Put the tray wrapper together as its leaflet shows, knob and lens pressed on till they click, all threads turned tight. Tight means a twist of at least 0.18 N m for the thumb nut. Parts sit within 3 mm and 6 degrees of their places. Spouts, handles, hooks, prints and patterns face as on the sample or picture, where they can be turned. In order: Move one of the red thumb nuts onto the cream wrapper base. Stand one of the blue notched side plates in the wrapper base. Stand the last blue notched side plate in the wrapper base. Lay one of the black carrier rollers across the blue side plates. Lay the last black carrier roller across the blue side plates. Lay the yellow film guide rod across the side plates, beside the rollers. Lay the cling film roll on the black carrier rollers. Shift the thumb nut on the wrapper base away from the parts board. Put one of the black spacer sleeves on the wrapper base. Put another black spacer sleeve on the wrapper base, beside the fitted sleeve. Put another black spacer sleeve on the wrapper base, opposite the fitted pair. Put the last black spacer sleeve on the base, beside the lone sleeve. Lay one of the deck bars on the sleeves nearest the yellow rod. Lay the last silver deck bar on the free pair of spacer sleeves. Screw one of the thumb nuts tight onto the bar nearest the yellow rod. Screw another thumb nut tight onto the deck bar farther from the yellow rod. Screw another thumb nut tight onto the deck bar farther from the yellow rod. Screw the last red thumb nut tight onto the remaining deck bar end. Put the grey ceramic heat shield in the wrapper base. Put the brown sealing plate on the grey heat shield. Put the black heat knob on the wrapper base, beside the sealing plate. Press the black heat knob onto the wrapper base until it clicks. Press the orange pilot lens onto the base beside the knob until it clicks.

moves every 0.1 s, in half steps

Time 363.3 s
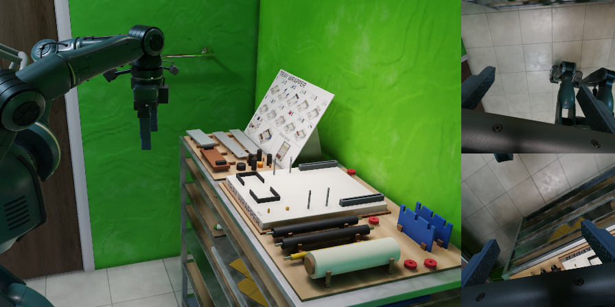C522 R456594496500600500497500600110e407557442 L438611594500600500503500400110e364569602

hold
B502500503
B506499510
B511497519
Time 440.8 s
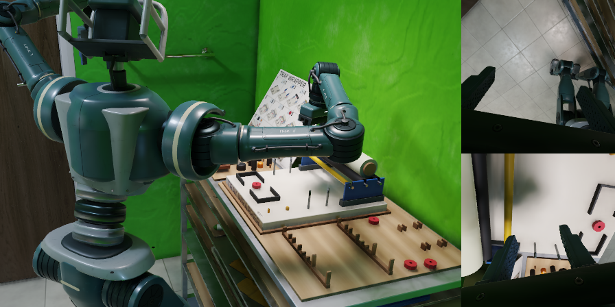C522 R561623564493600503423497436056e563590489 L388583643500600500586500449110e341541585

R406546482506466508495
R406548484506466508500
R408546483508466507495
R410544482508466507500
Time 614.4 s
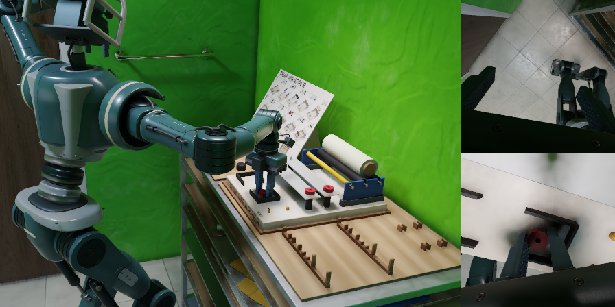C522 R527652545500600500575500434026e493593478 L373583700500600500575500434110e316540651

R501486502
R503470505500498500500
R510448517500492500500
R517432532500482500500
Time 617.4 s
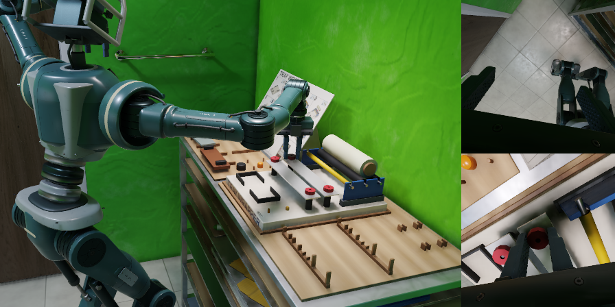C522 R551641586500600500600500502026e518595519 L373583700500600500575500434110e316540651

hold
R500502500500546500500
R500502500500590500500
R500502500500606500500
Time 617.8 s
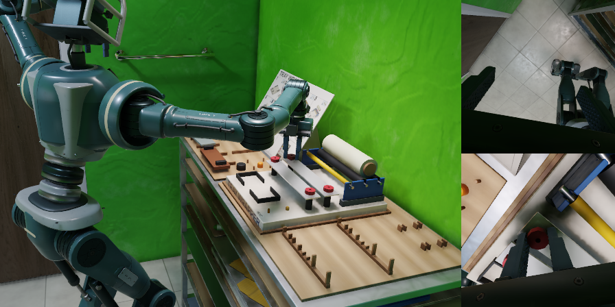C522 R551641586500600500592500460026e518595519 L373583700500600500575500434110e316540651

R500502500500610500500e500496500 Le500502500
R500502500500610500500
R500502500500610500500
R500502500500610500500
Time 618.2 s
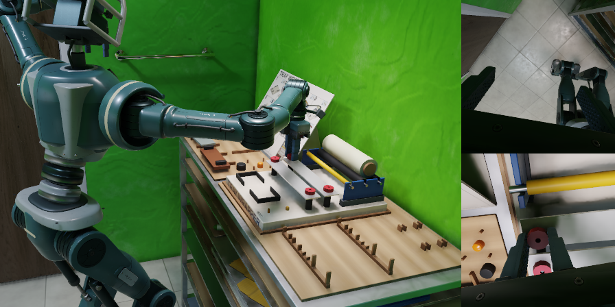C522 R551641586500600500542500409026e518595519 L373583700500600500575500434110e316540651

R500502500500610500500
R500502500500612500500
R500502500500610500500
R500502500500610500500e501496497
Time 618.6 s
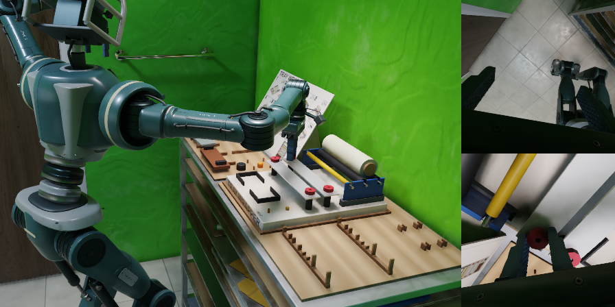C522 R551641586500600500453500411026e518595519 L373583700500600500575500434110e316540651

R500502500500610500500
R500502500500610500500
R500502500500610500500
R500502500500610500500
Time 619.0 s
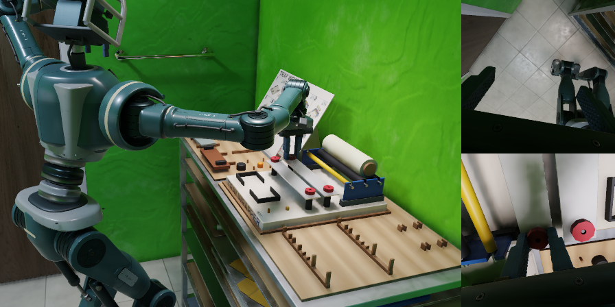C522 R551641586500600500407500464026e518595519 L373583700500600500575500434110e316540651

R500502500500604500510
R499502498500564500509
R500500500500524500500
hold
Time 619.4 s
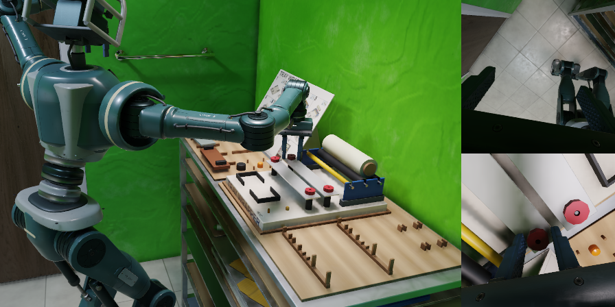C522 R551641586500600499401500513035e518595519 L373583700500600500575500434110e316540651

hold
R500500500
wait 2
R500500500500454500500
R500500500500410500500e501494497
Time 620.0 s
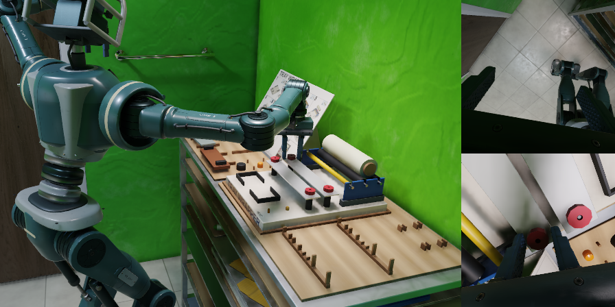C522 R551641586500600499400500490035e518595519 L373583700500600500575500434110e316540651

R500500500500394500500
R500500500500392500500
R500500500500392500500
R500500500500392500500
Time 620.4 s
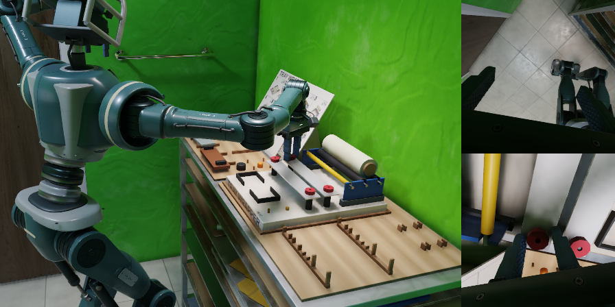C522 R551641586500600500430500428035e518595519 L373583700500600500575500434110e316540651

R500500500500392500500
R500500500500394500500
R500500500500392500500e502494499
R500500500500392500500
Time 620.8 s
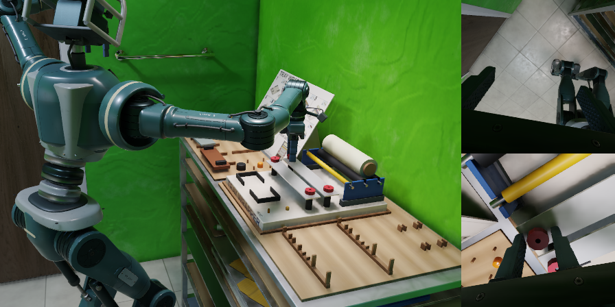C522 R551641586500600499504499400035e518595519 L373583700500600500575500434110e316540651

R500500500500392500500
R500500500498392501500
R500500500498392501500
R500500500500392500500
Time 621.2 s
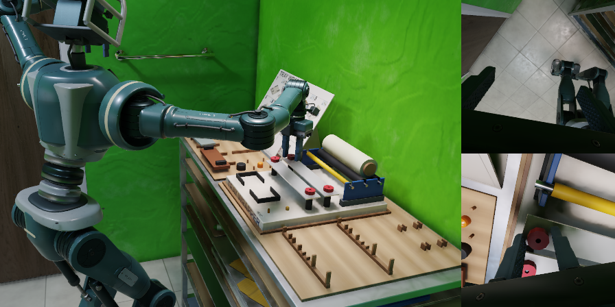C522 R551641586500600499575499434035e518595520 L373583700500600500575500434110e316540651

R500500500501394502500
R500500500501394502500
R500500500500392500500e502494499
R500500500500392500500
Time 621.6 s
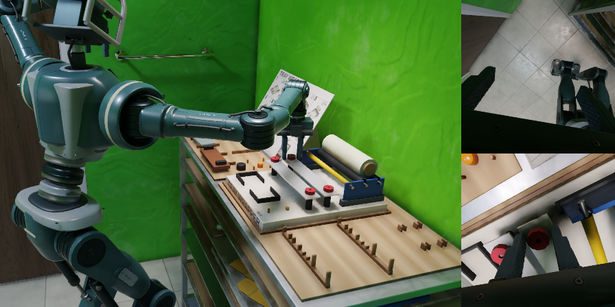C522 R551641586500600499598500518035e518595519 L373583700500600500575500434110e316540651

R500500500500392500500
R500502500500392500500
R500500500500392500500
R500498500501392502500
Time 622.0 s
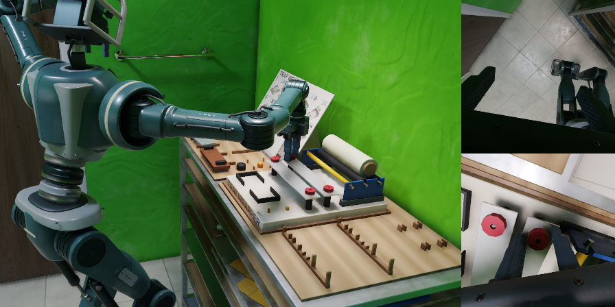C522 R551641586501600500554500584035e518595519 L373583700500600500575500434110e316540651

R500500500501394502500
R500500500500394500500
R500500500500392500500e503494501
R500500500500392500500
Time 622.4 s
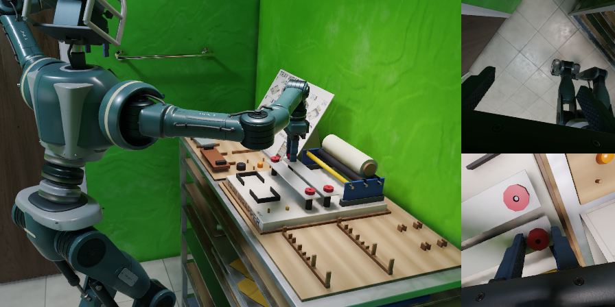C522 R551641586500600500478500598035e518595519 L373583700500600500575500434110e316540651

R500500500500392500500
R500500500500400500500
R500500500500438500500
R500500500500478500500
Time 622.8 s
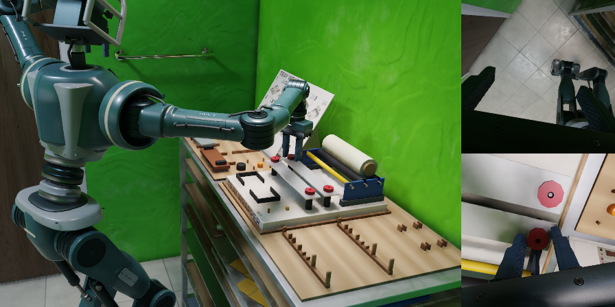C522 R551641586500600500428500569035e518595519 L373583700500600500575500434110e316540651

hold
R500500500500500500480
hold
hold
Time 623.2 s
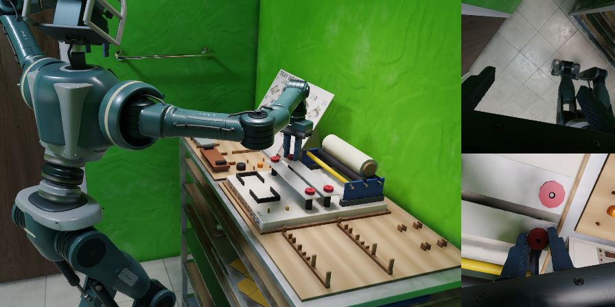C522 R551641586500600500427500569027e518595519 L373583700500600500575500434110e316540651

hold
R500500500500508500500
R500500500500544500500
R500500500500584500500
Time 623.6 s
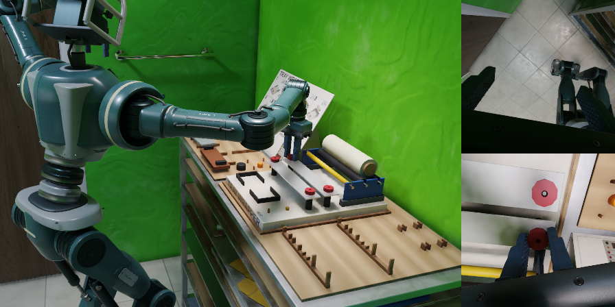C522 R551641586500600500445500583026e518595519 L373583700500600500575500434110e316540651

R500500500500604500500
R500500500500608500500e500494500 Le502500499
R500500500500608500500
R500500500500608500500
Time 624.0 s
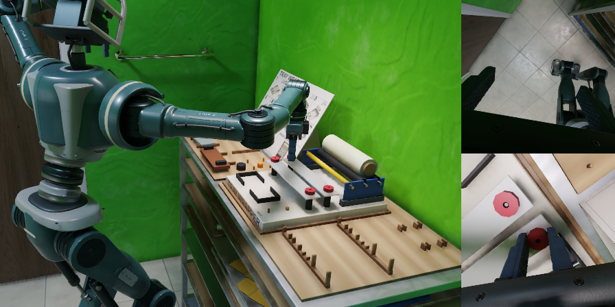C522 R551641586500600500512500599026e518594519 L373583700500600500575500434110e316540651

R500500500498608501500
R500500500498608501500
R500500500499610498500
R500500500499608498500
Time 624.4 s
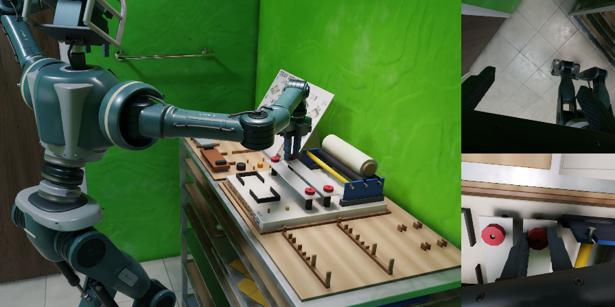C522 R551641586500600500586500551025e518595519 L373583700500600500575500434110e316540651

R500500500500606500500
R500500500500606500500e502496499
R500500500500608500500
R500500500500610500500
